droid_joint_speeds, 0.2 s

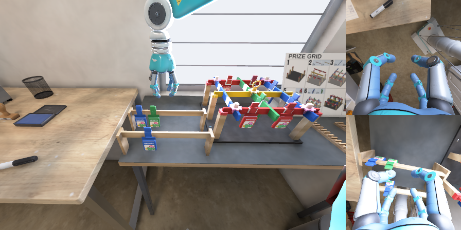R joints 81 48 -94 84 -85 67 27, 508 -231 936, -2 1 -100, -92 -40 1, 48, tips 0 -31 123, 31 0 124, 0 31 123, -31 0 124. L joints 84 78 -78 126 -82 82 -22, 366 283 1082, 0 0 -100, 6 -100 0, 48, tips 0 31 123, 31 0 123, 0 -31 123, -31 0 123. Torso joints 535. Base. Head -32 38. Camera 150 -46 1142, 67 -42 -62, -53 -85 0

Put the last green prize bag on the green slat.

[0.03, -0.58, -0.07, -0.70, 0.16, -0.07, 0.49, 0.62, 0.000, 0.000, 0.000, 0.000, 0.000, 0.000, 0.000, 0.000, 0.000, 0.000, 0.000, 0.000, 0.00, -0.01, -0.01, 0.00, -0.01, 0.00, 0.01, 0.62, 0.000, 0.000, 0.000, 0.000, 0.000, 0.000, 0.000, 0.000, 0.000, 0.000, 0.000, 0.000, 0.004, 0.000, 0.000, 0.00, 0.00, 0.00]
